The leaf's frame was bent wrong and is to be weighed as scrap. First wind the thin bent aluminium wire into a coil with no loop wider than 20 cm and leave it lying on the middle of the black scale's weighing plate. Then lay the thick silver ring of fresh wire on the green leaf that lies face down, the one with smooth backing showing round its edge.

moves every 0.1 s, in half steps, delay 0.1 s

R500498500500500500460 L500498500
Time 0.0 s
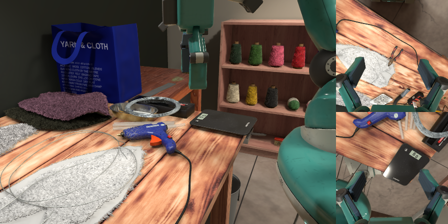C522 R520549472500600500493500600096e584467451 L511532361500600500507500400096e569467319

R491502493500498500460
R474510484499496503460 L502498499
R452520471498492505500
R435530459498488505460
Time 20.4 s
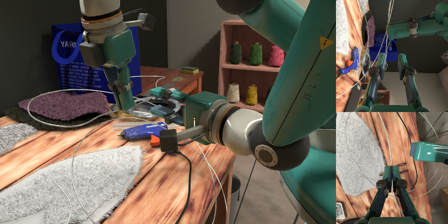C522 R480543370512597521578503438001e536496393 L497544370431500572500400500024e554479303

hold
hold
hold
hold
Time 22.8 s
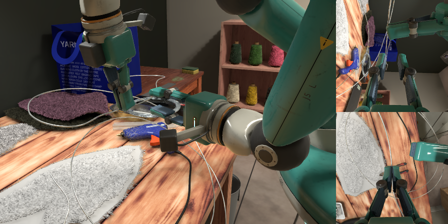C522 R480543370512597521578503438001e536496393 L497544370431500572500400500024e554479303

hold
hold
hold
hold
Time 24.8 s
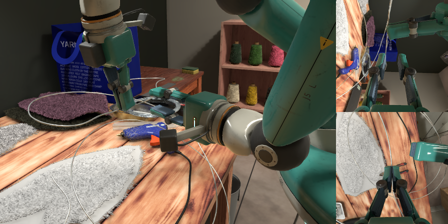C522 R480543370512597521578503438001e536496393 L496545371431500572500400500024e554479303

R500498500 L473512534498500501500
L475506529498498501500
L476500527
L479498523498500501500
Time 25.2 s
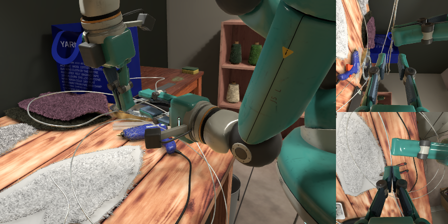C522 R480543370512597521578503438001e536496393 L490547378430500572501400501024e549482308

L489498515
L497498503
hold
L502496499
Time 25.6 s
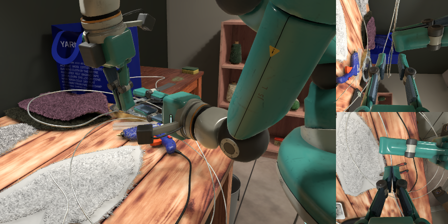C522 R480544370512597521578503438001e536496393 L488547380431501572501400502024e548483311

hold
L503498501500500500476
hold
hold
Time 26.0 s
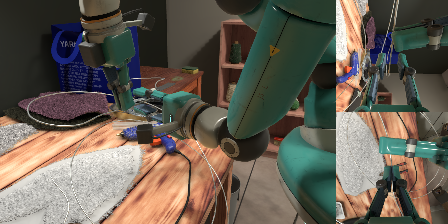C522 R480543370512597521578503438001e536496393 L488547380431501572501400502024e548483311

L500496500
hold
hold
hold
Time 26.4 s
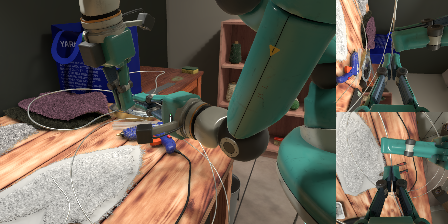C522 R480543370512597521578503438001e536496393 L488547380431501572501400502001e548483311

hold
R502498499500500500513
hold
hold
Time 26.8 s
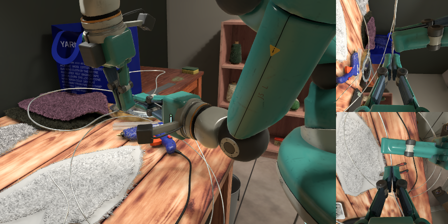C522 R480543370512597521578503438003e536496393 L487547380431501572501400502001e548483311

hold
hold
hold
hold
